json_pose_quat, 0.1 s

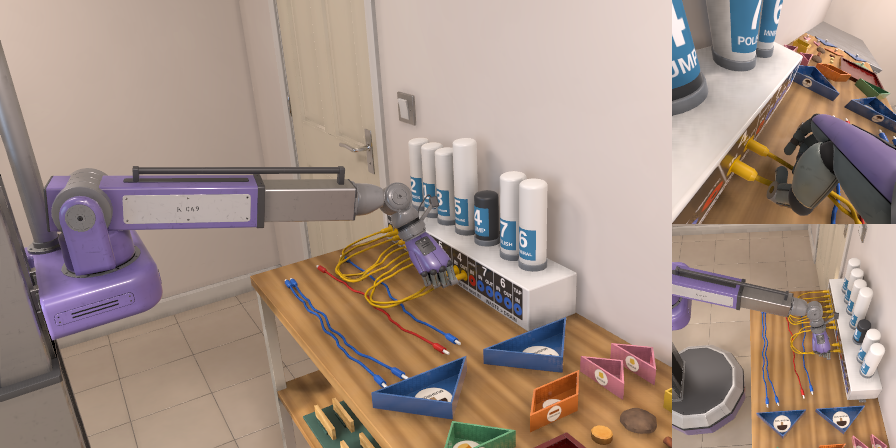R 752 -233 37, 28 14 -95, -3 -99 -16, 5, tips 17 30 104, 18 65 105, 6 37 86, -9 32 79, -18 32 70. Base. Camera -7 -1365 767, 38 85 -38, 89 -44 -11
{"arm": {"position": [0.752, -0.233, 0.037], "rotation": [0.075, -0.987, 0.027, -0.139], "gripper": 0.005, "thumb": [0.017, 0.030, 0.104], "index": [0.018, 0.065, 0.105], "middle": [0.006, 0.037, 0.086], "ring": [-0.009, 0.032, 0.079], "little": [-0.018, 0.032, 0.070]}, "base": [0.000, 0.000, 0.000]}

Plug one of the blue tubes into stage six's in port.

{"arm": {"position": [0.749, -0.233, 0.041], "gripper": 0.006, "index": [0.018, 0.066, 0.105], "middle": [0.006, 0.037, 0.087], "ring": [-0.009, 0.031, 0.078], "little": [-0.018, 0.033, 0.071]}}
